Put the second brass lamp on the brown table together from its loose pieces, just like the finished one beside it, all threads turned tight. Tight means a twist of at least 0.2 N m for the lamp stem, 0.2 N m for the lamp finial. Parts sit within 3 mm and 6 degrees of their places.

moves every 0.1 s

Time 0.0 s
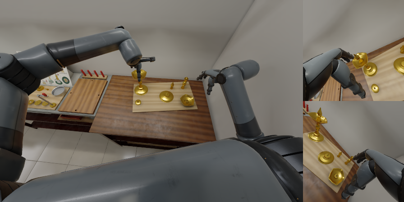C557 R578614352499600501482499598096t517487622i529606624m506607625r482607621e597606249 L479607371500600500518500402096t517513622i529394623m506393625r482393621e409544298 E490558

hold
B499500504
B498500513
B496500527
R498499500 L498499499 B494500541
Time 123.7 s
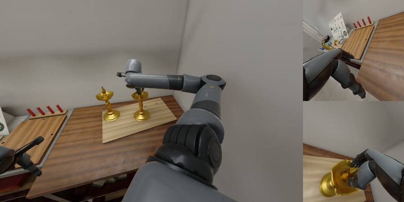C537 R479591399500600499514501599038t516519623i526573625m506574624r487541561e560552341 L375615292500600500590500457096t517513622i529394623m506393625r482393621e395551193 E435538

R499500499500450500500t501500501r500499505 L500500499
R500499499500447501500r500500504e525524479
R501499499500448501500
R501500500500448501500
R501500501499447501500t500503500i500498500m500499500 L500500501
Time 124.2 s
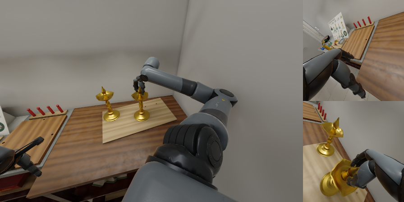C537 R480591399501600500426500567037t517520624i526574625m506573624r487540566e570563333 L375615292500600500590500457096t517513622i529394623m506393625r482393621e394551193 E435538

R500499501499447501500t500506500i500495500m500496500
R500499500499448501500
R499499500499452501500t500505500i500495500m500496501
R499499499499460501500t500504500i500500499m500496501
R500498499500476501500t500501500i500499500m500498500e487491511
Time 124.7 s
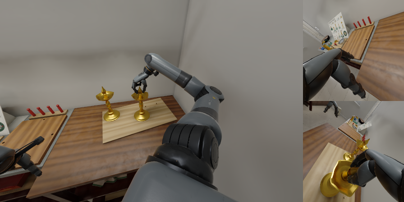C537 R480591399500600500401500489026t517526624i526569624m506568625r487540566e562564339 L375615292500600500590500457096t517513622i529394623m506393625r482393621e395551193 E435538

R500498499500491501500t501511497i500495499m500496498r500500499
Rt502523492i499488497m500491495r500500497
Rt502524492i499488497m500490496
R500499499500502499500t503524491i499487496m500489495r500500497
R499499499500510499500t503528489i499485496m500487495r500500497
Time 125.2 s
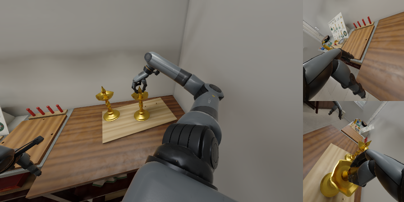C537 R480591399500600500401500488021t517529623i525567624m506567624r487540563e561562340 L375614292500600500590500457096t517513622i529394623m506393625r482393621e395551193 E435538

R499499499500519500500t504529488i499484495m500486494
R499499499500525500500t505533486i499482495m500483494r500500497
R499499500500526500500t507534485m500483493
R499499500500526500500t509534485r500501497
R500500501501525500500
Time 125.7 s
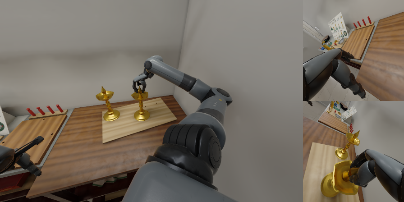C537 R480591398500600499405500533020t511529623i525565624m506567624r487541558e567564335 L375614292500600500590500457096t517513622i529394623m506393625r482393621e395551193 E435538

R500500501501519500500
R500499501500513500500t512534485i499485494r500501499e505496496
R500500501500494500500
Rt515534485r500501499
hold
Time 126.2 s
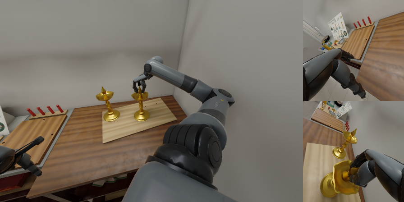C537 R480591398499600500407499537020t513529623i525565624m506567624r486542557e569564334 L375615292500600500590500457096t517513622i529394623m506393625r482393621e394551193 E435538

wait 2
Rt507518495i499492498m500491497
Rt500501500i500500501m500499500
Rt500499500i500501500m500501500
Rt500499500i500502500m500502500
Rt501499499i500502499
Rt501499500i500503500m500503500
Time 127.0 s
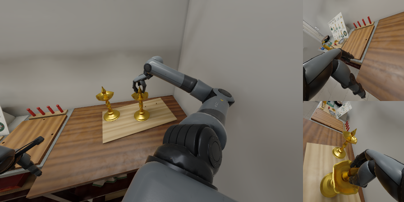C537 R480591398499600500407499537026t512526623i525568624m506569624r486543557e569564334 L375615292500600500590500457096t517513622i529394623m506393625r482393621e395551193 E435538

Rt503490500i501509500m500508500r500499504
Rt504485500i501514500m500513500r500498506
Rt503484500i501515500m500515500r500498507
Rt502490500i501509500m500509500r500499505
Ri500503500m500503500r500500504
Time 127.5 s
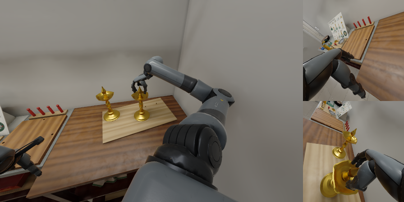C537 R480591398499600500407499537059t516509623i527585624m506585624r487540564e569564334 L375615292500600500590500457096t517513622i529394623m506393625r482393621e395551193 E435538

hold
hold
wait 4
R500499500
R500495500
R500489500
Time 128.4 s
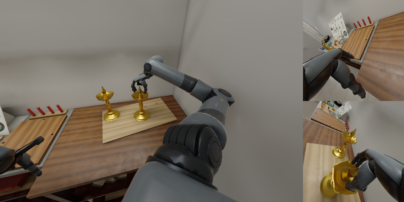C537 R480590398499600500407500537060t516508623i527585624m506585625r487541566e569563334 L375615292500600500590500457096t517513622i529394623m506393625r482393621e395551193 E435538

R500481499
R500471499t500501500
R494465494
R483466483
R474474472
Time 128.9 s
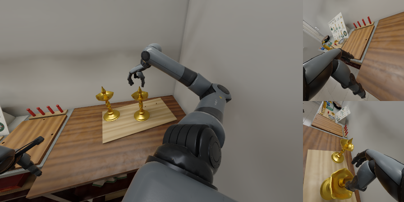C537 R475574393499600500407499537060t517509623i527585624m506585625r487541566e566560337 L375615292500600500590500457096t517513622i529394623m506393625r482393621e394551193 E435538

R469488467
R469497466
R472500470e496488504
R476501474e495488505
R481501479499500500500
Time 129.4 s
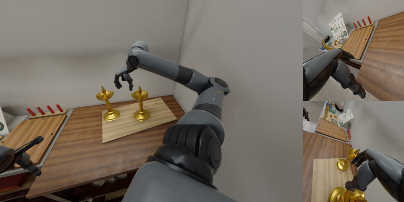C537 R460572377500600500407500537060t517509623i527585624m506585625r487541566e563554339 L375614292500600500590500457096t517513622i529394623m506393625r482393621e395551193 E435538

R485499483
R489500488500500500500
R493500493
R497500497
hold
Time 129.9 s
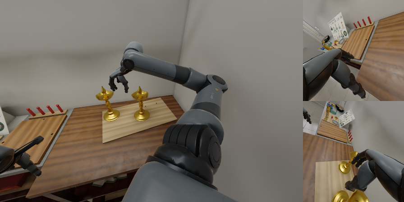C537 R456572373500600500407500537060t517509623i527585624m506585625r487541566e561552341 L375614292500600500590500457096t517513622i529394623m506393625r482393621e395551193 E435538

hold
hold
hold
hold
hold
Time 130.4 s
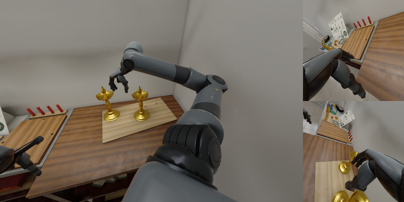C537 R456572373500600500407500537060t517509623i527585624m506585625r487541566e561552341 L375614292500600500590500457096t517513622i529394623m506393625r482393621e395551193 E435538

hold
hold
hold
hold
hold
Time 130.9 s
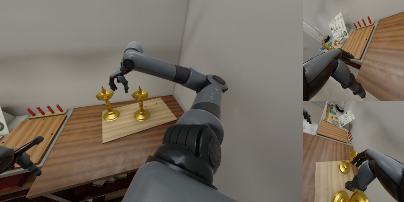C537 R456572373500600500407500537060t517509623i527585624m506585625r487541566e561552341 L375614292500600500590500457096t517513622i529394623m506393625r482393621e395551193 E435538

done
